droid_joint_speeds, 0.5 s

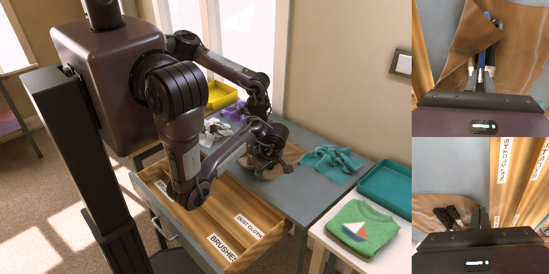R joints -3 -6 -10 99 74 -103 -153, 392 -142 863, 0 33 -94, -100 0 0, 2. L joints 75 -4 -113 55 -63 -2 62, 502 -36 850, 3 0 -100, 100 0 3, 15. Torso joints 847. Base. Camera -178 -685 1613, 45 67 -59, 78 -61 -10

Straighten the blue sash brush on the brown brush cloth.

[0.00, -0.01, 0.01, -0.01, 0.00, 0.01, -0.01, 0.96, 0.03, 0.13, -0.08, 0.44, 0.23, -0.58, 0.25, 0.89, 0.002, 0.000, 0.000, 0.000]
